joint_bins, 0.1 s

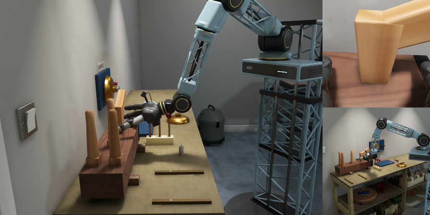R joints -17 64 -17 106 42 -52 93, 880 -112 1025, 79 -51 -33, -54 -84 2, 152, tips 0 -89 178, 30 121 160, 0 88 179, -30 117 163. Torso joints 721. Camera 1332 1042 1411, -47 -84 -25, -87 50 -2

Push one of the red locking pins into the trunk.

128 128 128 128 128 128 128 255 128 128 128 128 128 128 128 128 128 128 128 128 128
